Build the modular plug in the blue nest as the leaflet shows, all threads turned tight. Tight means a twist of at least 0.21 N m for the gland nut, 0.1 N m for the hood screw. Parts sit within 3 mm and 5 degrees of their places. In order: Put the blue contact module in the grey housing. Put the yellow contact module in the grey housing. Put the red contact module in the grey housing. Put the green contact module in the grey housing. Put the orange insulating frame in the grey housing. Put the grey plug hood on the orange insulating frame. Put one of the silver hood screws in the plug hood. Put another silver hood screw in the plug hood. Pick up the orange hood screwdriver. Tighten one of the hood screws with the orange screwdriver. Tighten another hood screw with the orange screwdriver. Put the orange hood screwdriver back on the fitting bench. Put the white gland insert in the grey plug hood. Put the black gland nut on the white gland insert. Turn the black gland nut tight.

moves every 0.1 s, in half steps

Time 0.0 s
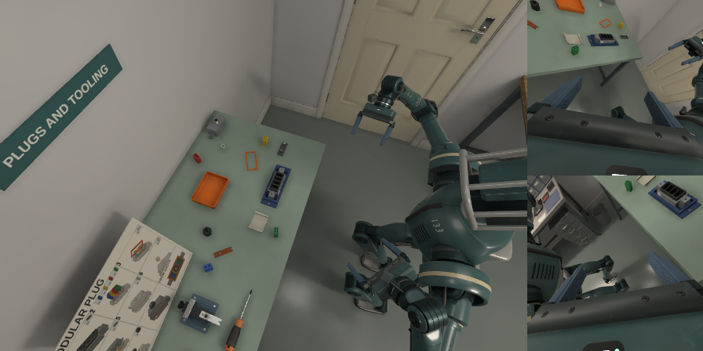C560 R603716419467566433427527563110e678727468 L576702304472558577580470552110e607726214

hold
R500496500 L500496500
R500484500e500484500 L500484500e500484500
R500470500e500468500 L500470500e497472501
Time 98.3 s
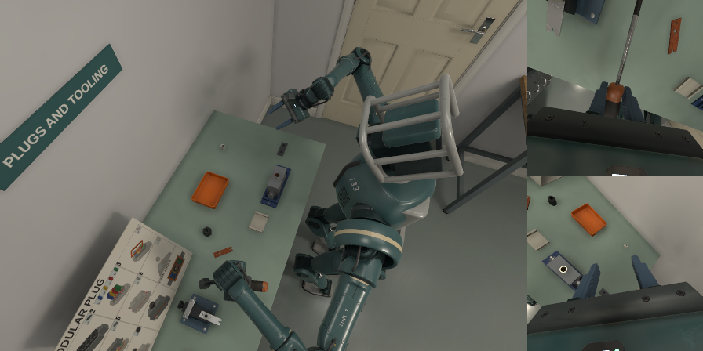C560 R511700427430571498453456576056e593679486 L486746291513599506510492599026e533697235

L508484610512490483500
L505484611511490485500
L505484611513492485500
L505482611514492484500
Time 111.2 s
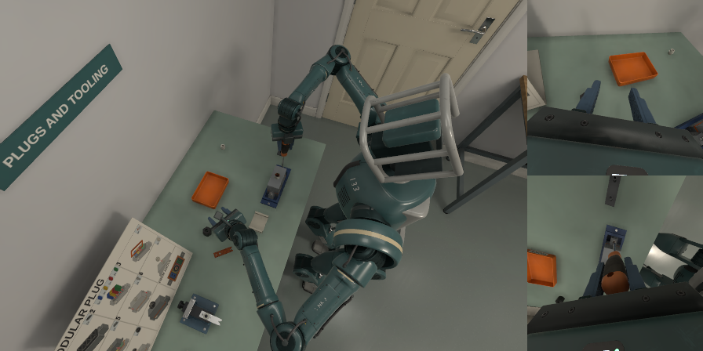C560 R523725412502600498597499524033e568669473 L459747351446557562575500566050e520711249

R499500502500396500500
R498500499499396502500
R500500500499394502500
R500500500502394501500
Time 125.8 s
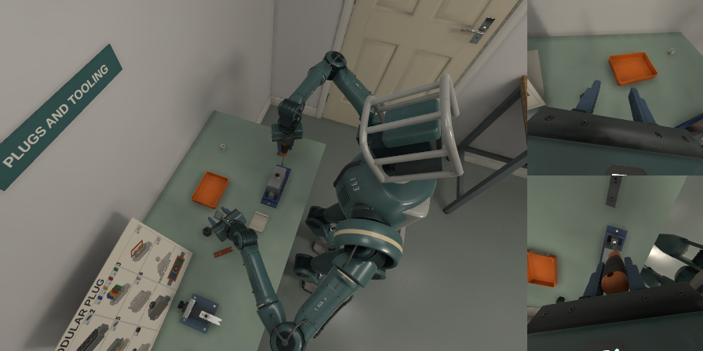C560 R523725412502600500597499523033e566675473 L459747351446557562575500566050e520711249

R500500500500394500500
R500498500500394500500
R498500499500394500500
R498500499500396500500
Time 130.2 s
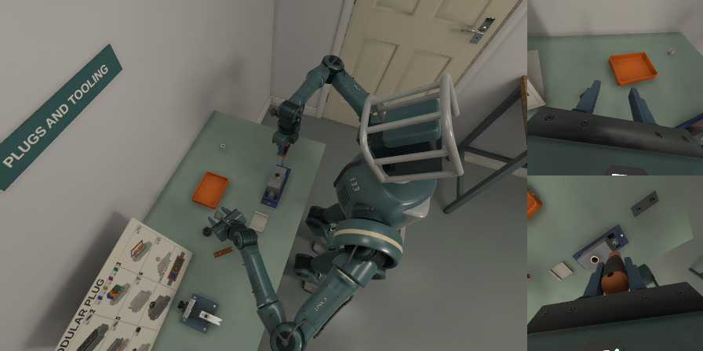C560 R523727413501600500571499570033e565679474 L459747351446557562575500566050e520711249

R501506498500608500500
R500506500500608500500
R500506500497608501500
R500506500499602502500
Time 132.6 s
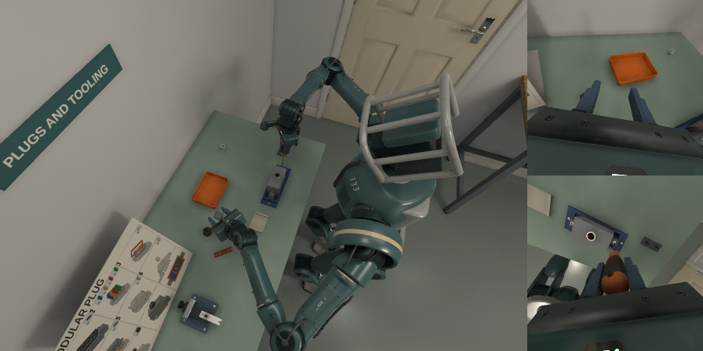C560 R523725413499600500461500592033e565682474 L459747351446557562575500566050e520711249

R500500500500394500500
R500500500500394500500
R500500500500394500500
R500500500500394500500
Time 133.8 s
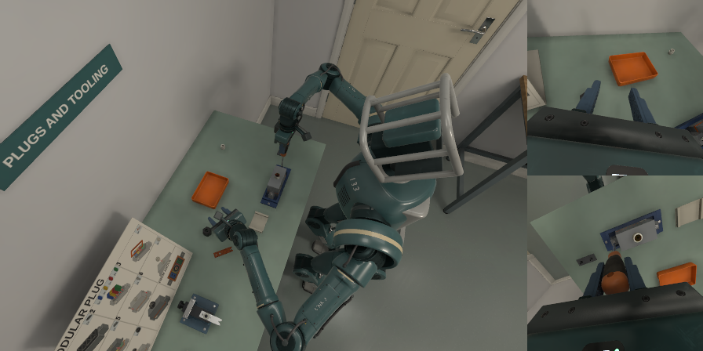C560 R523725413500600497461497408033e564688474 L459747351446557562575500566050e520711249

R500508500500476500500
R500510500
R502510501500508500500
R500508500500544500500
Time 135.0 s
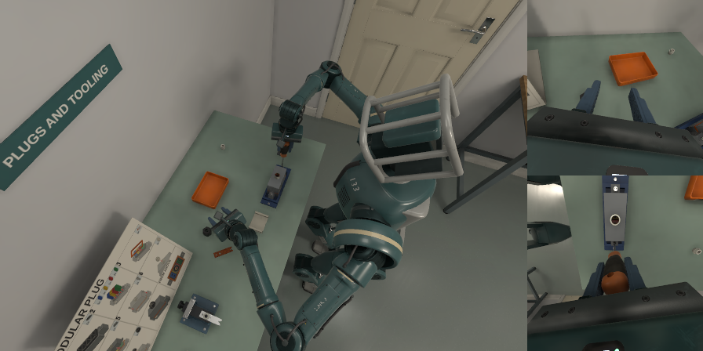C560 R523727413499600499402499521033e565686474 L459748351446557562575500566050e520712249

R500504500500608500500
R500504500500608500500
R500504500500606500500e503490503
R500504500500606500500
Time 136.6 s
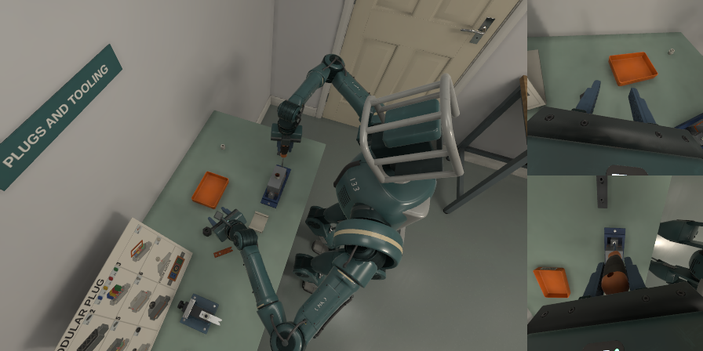C560 R523727412502600499598498483033e565678474 L459747351446557562575500566050e520711249

R500506500500526500500
hold
hold
R500496500
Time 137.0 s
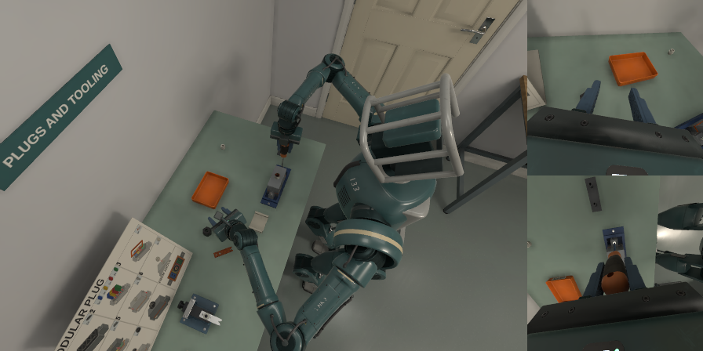C560 R523727412502600499596498472033e565678474 L459747351446557562575500566050e520711249

R500490500497494501500
R500488500497458501500
R500494500500418500500
R500500500502398501500
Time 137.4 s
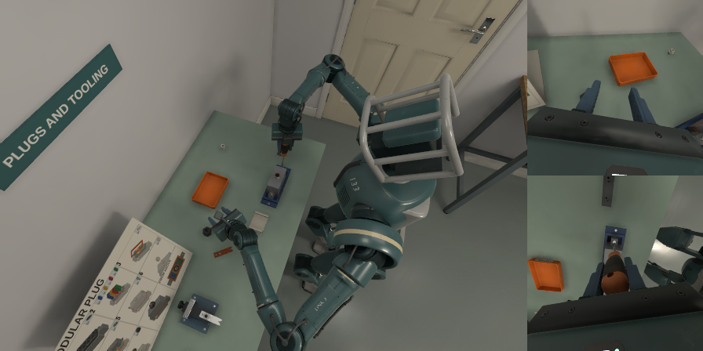C560 R523726412501600499599499512033e565678474 L459747351446557562575500566050e520711249

R500500500500394500500
R500500500500394500500e498504499
R497498501500394500500
R498498499500394500500
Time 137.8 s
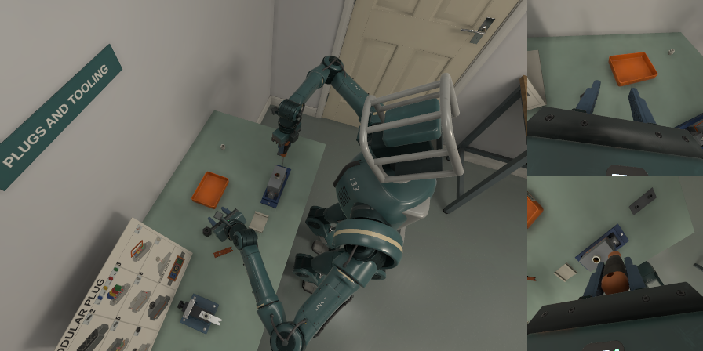C560 R523725413501600500562500579033e565680474 L459747351446557562575500566050e520711249

R500500500500394500500
R502500501500394500500
R500500500500394500500
R500500500500394500500
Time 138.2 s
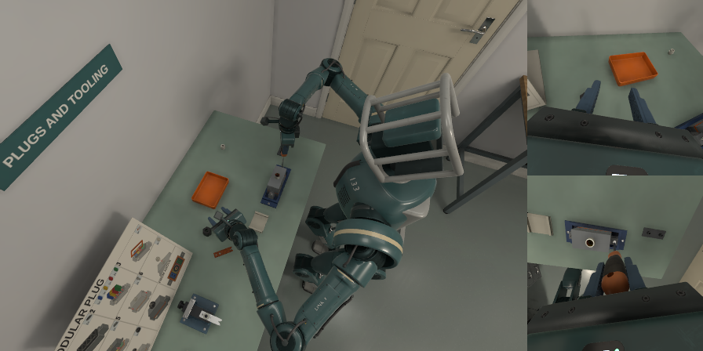C560 R523726413500600500498500600033e564683474 L459747351446557562575500566050e520711249

R500500500500394500500
R500500500500394500500
R500500500500394500500e500506500
R498500499500394500500
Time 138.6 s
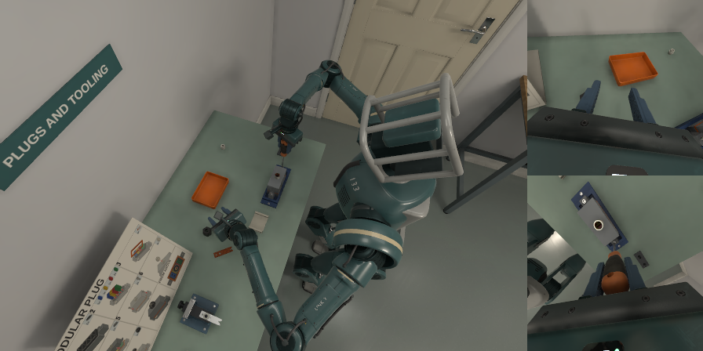C560 R523726413499600499421500562033e564685474 L459748351446557562575500566050e520711249

R500500500500394500500
R501500498500394500500
R501500498500394500500
R500498500500394500500e500504500
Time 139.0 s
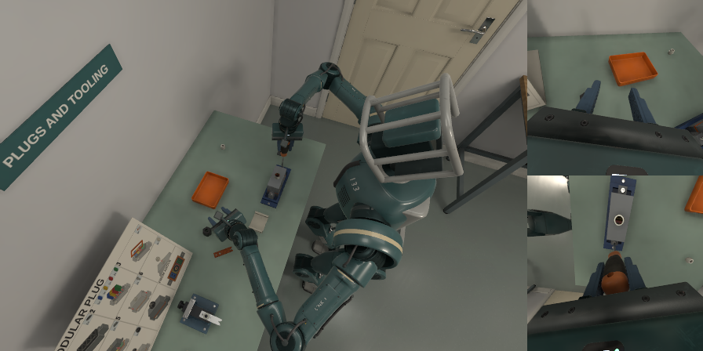C560 R523726412499600498400499497033e564687474 L459747351446557562575500566050e520711249

R500498500500396500500
R500500500500396500500
R500500500500394500500
R500500500500394500500
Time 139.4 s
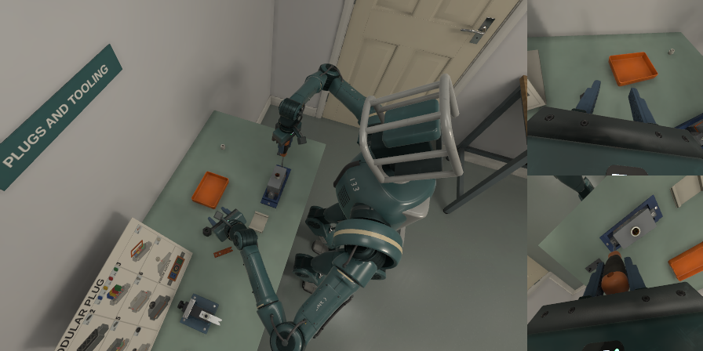C560 R523726413500600497438498421033e564689474 L459747351446557562575500566050e520711249

R500500500502400501500e502484501
R500504500500436500500
R500506500
R502510501
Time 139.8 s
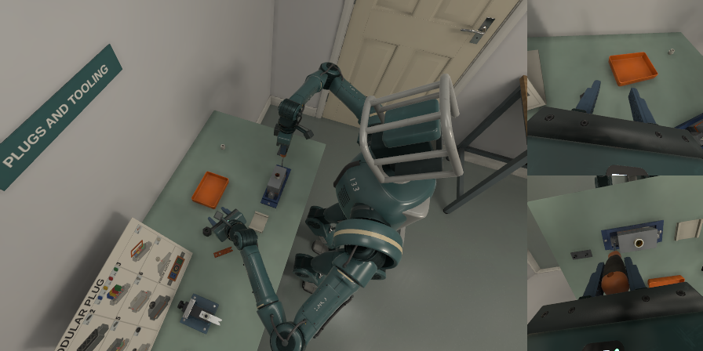C560 R523727413500600497472497404033e564688474 L459747351446557562575500566050e520711248

R500510500500508500500e502494501
R500508500500544500500
R500504500499582502500
R500504500499602502500
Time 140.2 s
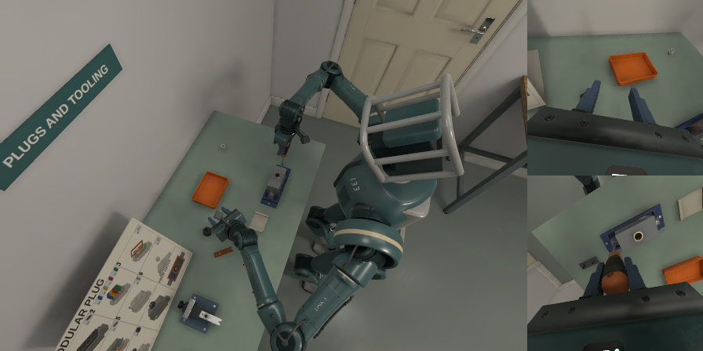C560 R523727412500600497437498423033e565686474 L459747351446557562575500566050e520711249

R497504501500606500500
R497504501500608500500
R499504502500608500500e501490498
R499506502500608500500
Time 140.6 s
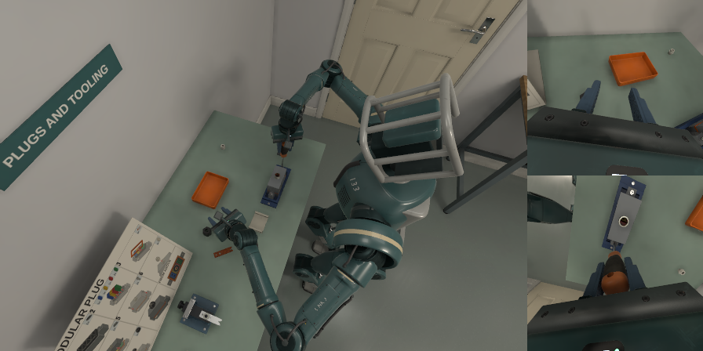C560 R523727412499600498401499490033e565685474 L459748351446557562575500566050e520711249

R499506502500608500500
R500506500500608500500
R500504500500608500500e502488501
R500506500500608500500
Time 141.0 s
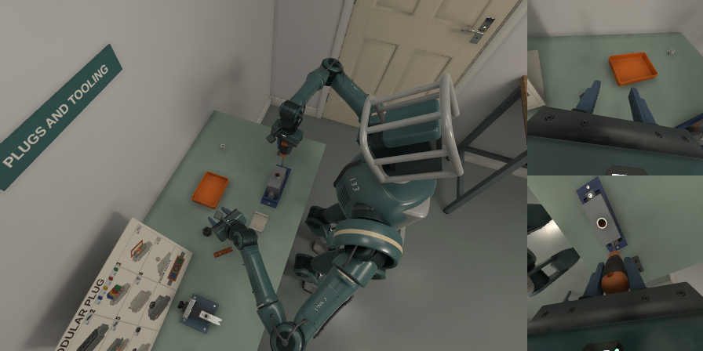C560 R523727413499600499423500564033e565683474 L459747351446557562575500566050e520711249

R502506501500608500500
R500506500500606500500
R500506500500606500500
R500506500498608499500e501490498
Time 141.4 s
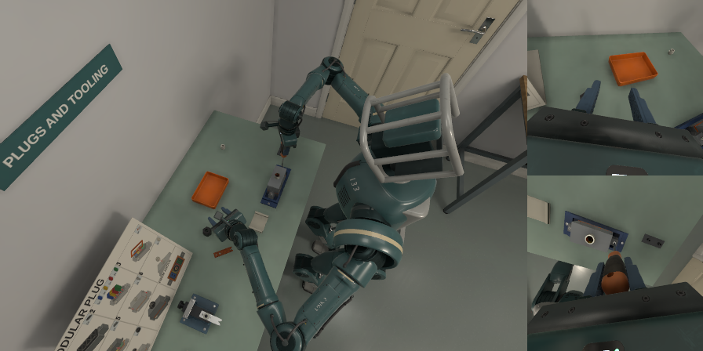C560 R523727413499600500490500599033e565681474 L459747351446557562575500566050e520711249

R500506500498608499500
R500506500498608499500
R500506500500608500500
R500506500500608500500e504488501
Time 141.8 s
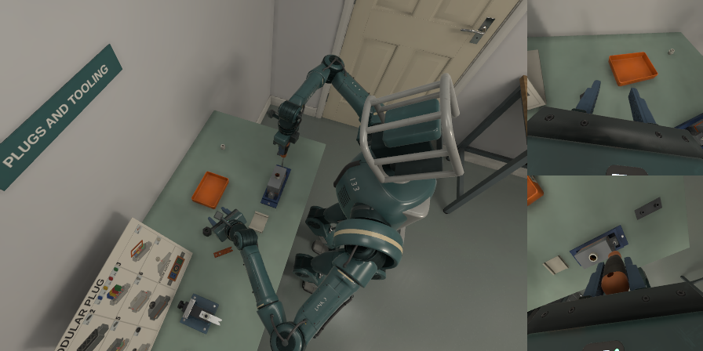C560 R523727413501600500562499578033e565679474 L459747351446557562575500566050e520711249

R500506500500610500500
R500506500498610499500
R500506500498612499500
R500506500499612502500
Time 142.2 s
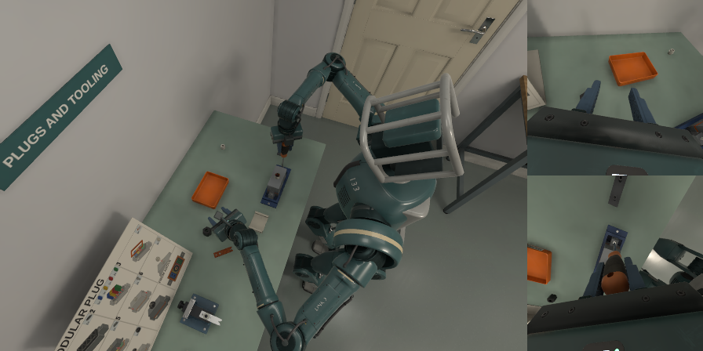C560 R523727413502600499599498513033e566677474 L459747351446557562575500566050e520711249

R500506500499606502500e508488503
R498506499499572502500
R497506501500534500500
hold
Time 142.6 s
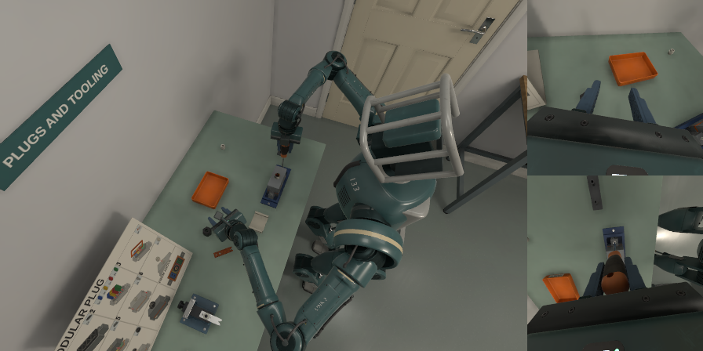C560 R523727412502600499597498476033e566675473 L459747351446557562575500566050e520711249

hold
R499506502500502500500
R499506502500494500500
R499506502500488500500
R499504502500486500500
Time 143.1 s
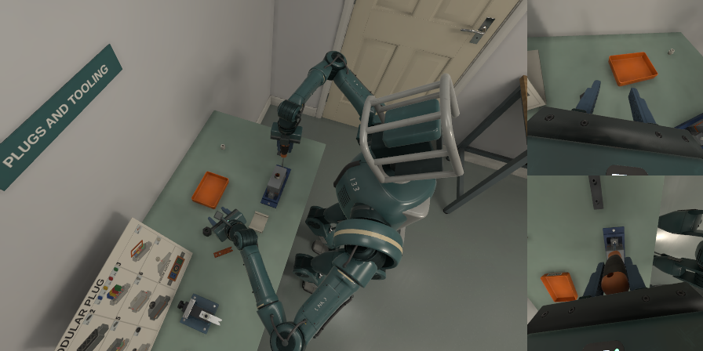C560 R523727412502600498598498481033e566675474 L459747351446557562575500566050e520711249

R499494502
R500484500502490501500
R500484500502458501500
R500494500500420500500
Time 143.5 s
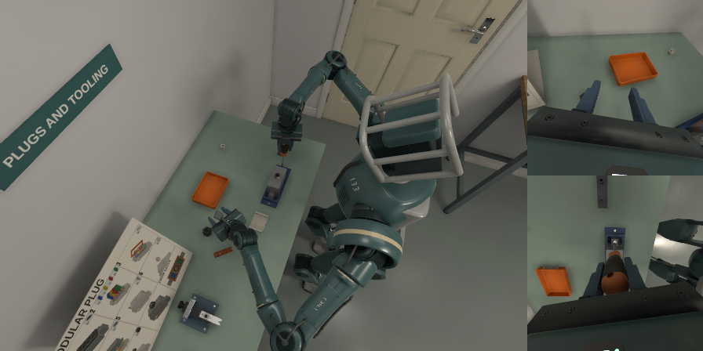C560 R523725412501600499600499497033e566675473 L459747351446557562575500566050e520711249

R500500500498402499500
R500500500498400499500
R500498500498400499500
R500500500498398499500e498506499
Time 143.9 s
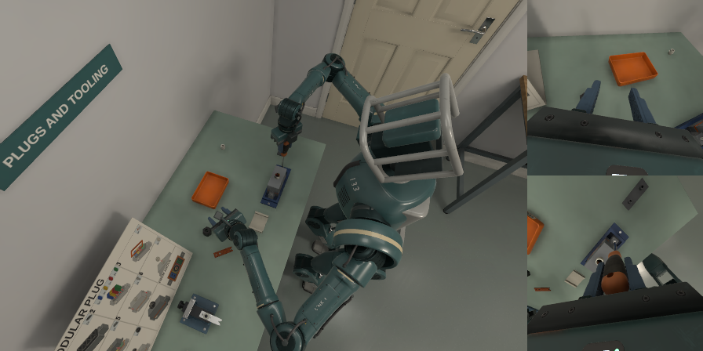C560 R523725413502600499576499565033e566678474 L459747351446557562575500566050e520711249

R500500500498398499500
R500500500498398499500
R500500500500398500500
R501500498500400500500
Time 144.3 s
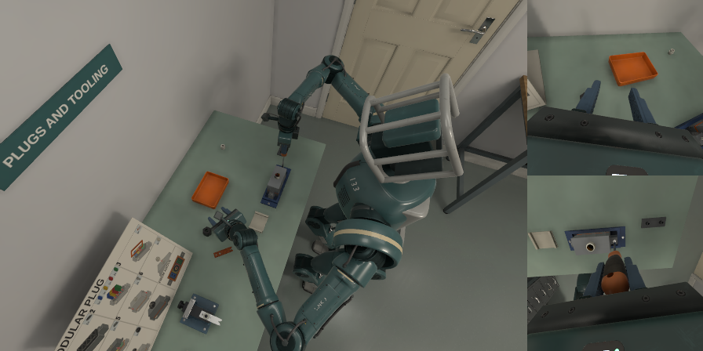C560 R523725413502600499520501598033e565680474 L459747351446557562575500566050e520711249

R501498498498400499500
R500500500498398499500
R498500499498398499500
R500500500498398499500e498506499
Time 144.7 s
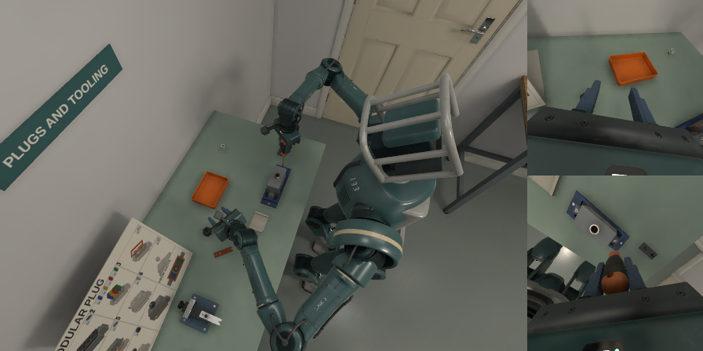C560 R523725413502600499440502580033e564683473 L459747351446557562575500566050e520711249

R500500500498398499500
R500500500498398499500
R500500500498398499500
R500500500498400499500
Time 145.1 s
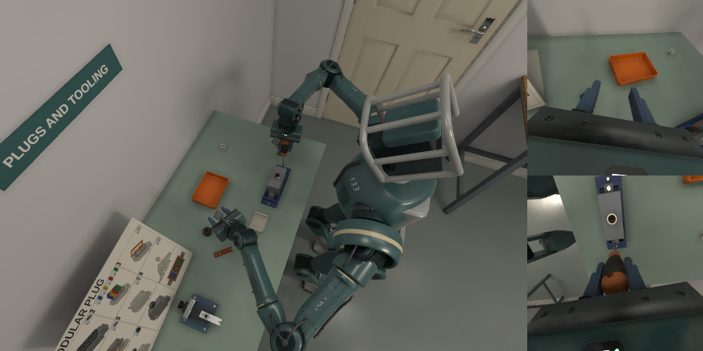C560 R523725413502600499402502517033e564685473 L459747351446557562575500566050e520711249

R500498500500400500500
R500494500500406500500
R500470500500440500500e501478498
R499444497500476500500e502448494
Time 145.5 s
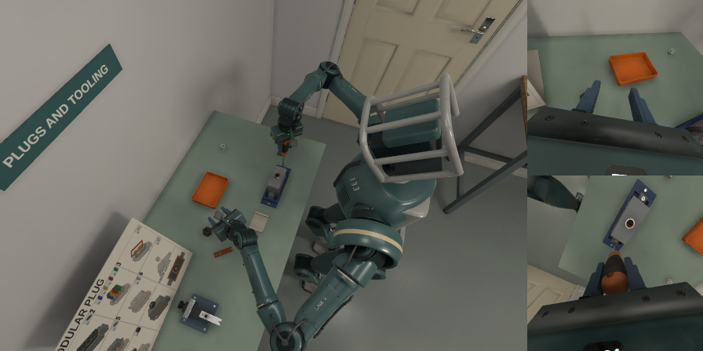C560 R523723413502600500410501456033e563684473 L459748351446557562575500566050e520711249

R496432488500486500500e496436486
R492436479500482500500e490438478
R489460469500474500500e483458475
R486486460498466499500e473484472
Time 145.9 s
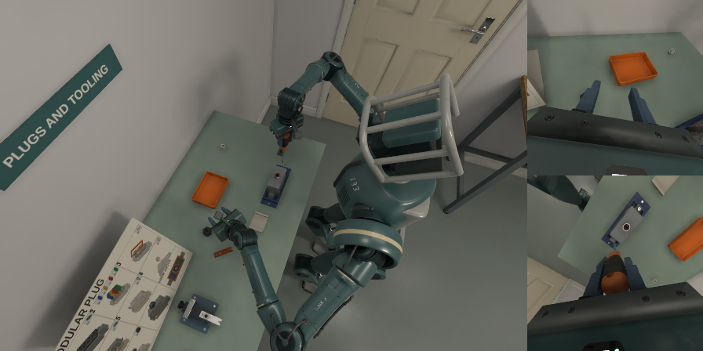C560 R522710408501600500417501444033e561672469 L459747351446557562575500566050e520711249

R485500457498464499500
R487500458497464501500
R487500458497464501500
R487500458499464502500
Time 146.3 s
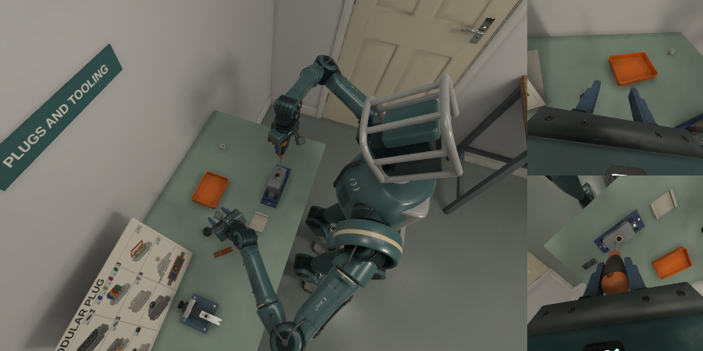C560 R519710399501600498436500424033e555672463 L459747351446557562575500566050e520712249

R485500457499464502500
R487500458497464501500
R487500458498464499500
R487500458500464500500
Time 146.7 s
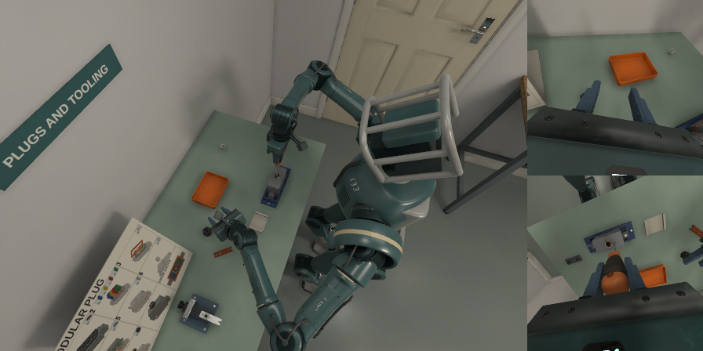C560 R516710390501600497458498409033e548673456 L459747351446557561575500566050e520712249

R487500458499464502500
R487504458497464501500
R489524465497468501500
R490546472499476502500
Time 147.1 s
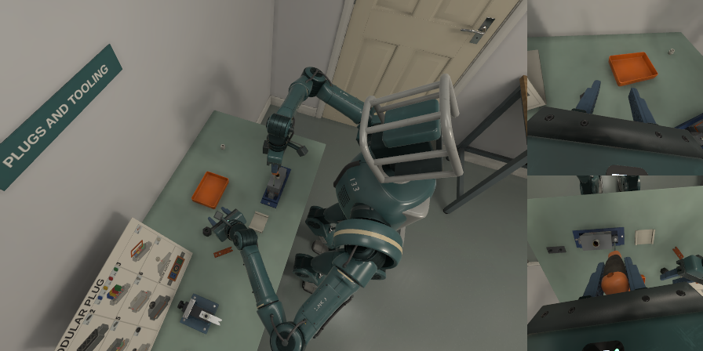C560 R513712381501600497483497401033e543675449 L459747351446557562575500566050e520711249

R495556484500486500500
R499550496
R502530501
hold
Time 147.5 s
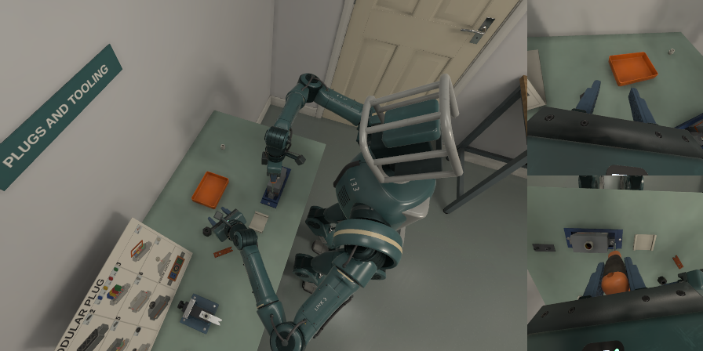C560 R512722379501600497489497401033e542680448 L459747351446557562575500566050e520712249

R500500500
hold
R499500502500508500500
R500500500500544500500e502488501
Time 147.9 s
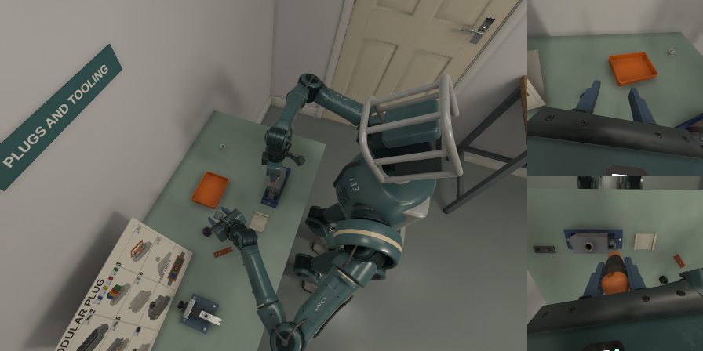C560 R512722379501600497483497401033e542680448 L459747351446557562575500566050e520712249

R499500502500578500500
R497502508500560500500
R498508514502522501500
R496512511
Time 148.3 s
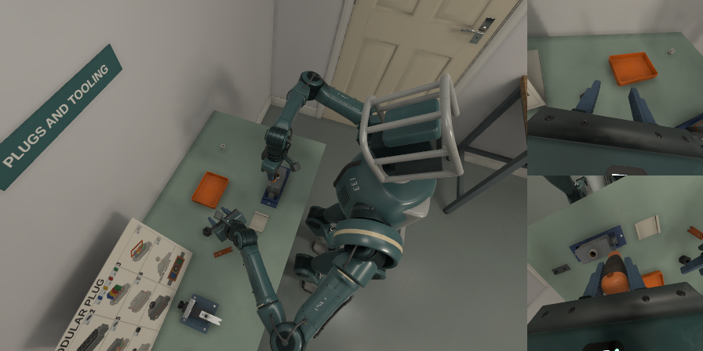C560 R512724381500600498451498413033e543678449 L459748351446557562575500566050e520711249

R498512506500500500500
hold
hold
hold
R500504500
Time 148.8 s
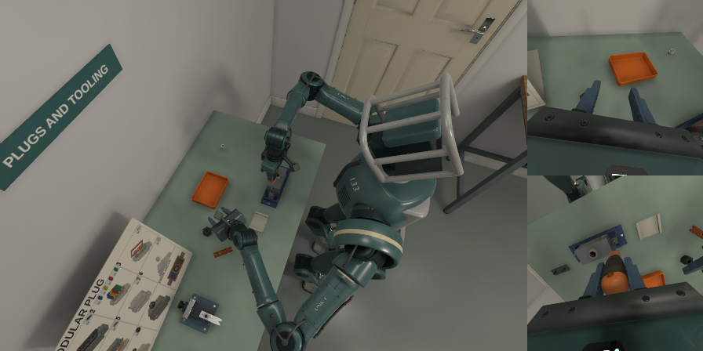C560 R512725381500600497451498413033e543679450 L459747351446557562575500566050e520711249

R501508503
R501510503
R500510500
hold
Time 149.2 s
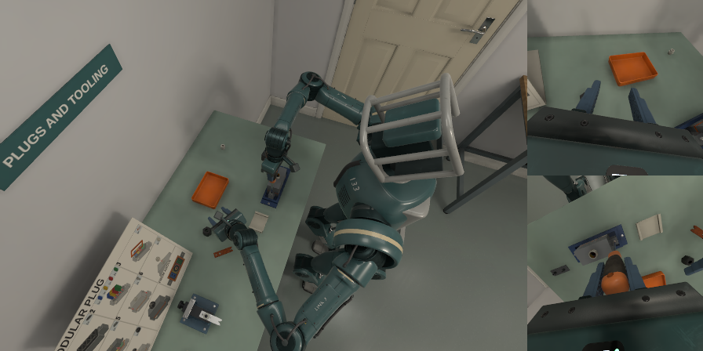C560 R512726382500600497451498413033e543680450 L459747351446557562575500566050e520711249

R500506500
hold
hold
R500506500500544500500
R500506500500588500500
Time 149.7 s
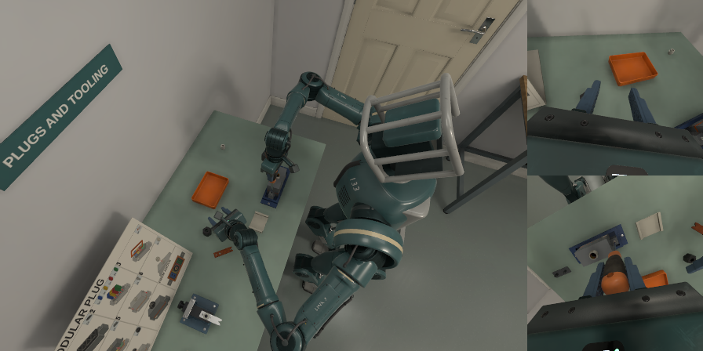C560 R512726382500600498441498419033e543680450 L459747351446557562575500566050e520711249

R500506500500604500500
R500506500500606500500e503484499
R499506502500606500500
R499506502501606498500
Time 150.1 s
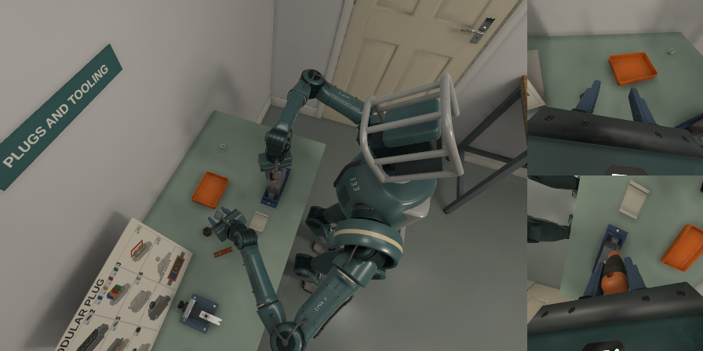C560 R512726382500600498401499483033e544677450 L459747351446557562575500566050e520711249

R499506502503608499500
R502506501503608499500
R502506501502606501500
R501506503503606499500e503482497
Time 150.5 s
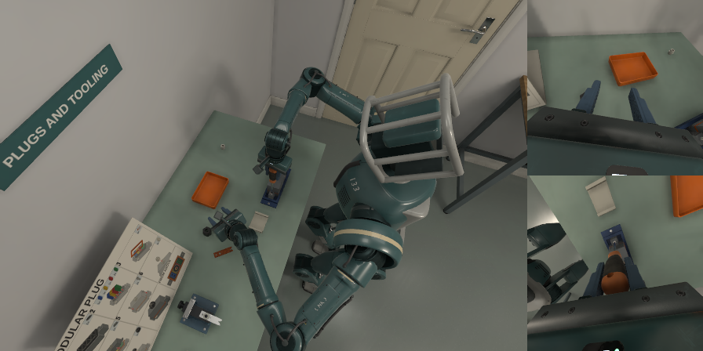C560 R512726382500600499418501557033e544674450 L459747351446557562575500566050e520711249

R499506502501606498500
R501506503503608499500
R501506503503608499500
R501506503503606499500
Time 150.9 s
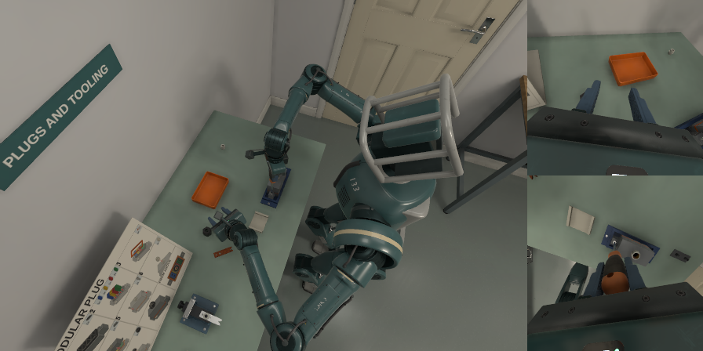C560 R512726382501600499483501598033e545671449 L459747351446557562575500566050e520711249

R501506503501606498500e504480495
R501506503501608498500
R501506503503608499500
R502508501503606499500
